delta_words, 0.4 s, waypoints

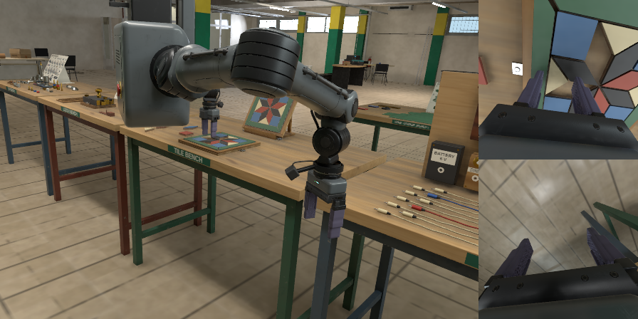R 218 405 810, 0 100 0, -36 0 93, 94. L -128 422 1756, 1 100 0, 71 0 -70, 50. Base. Camera 460, 1 30 95, 100 -5 0

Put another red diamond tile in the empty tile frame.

R right 0 L right 53 up 19 away 11 ccw 8 B500500500
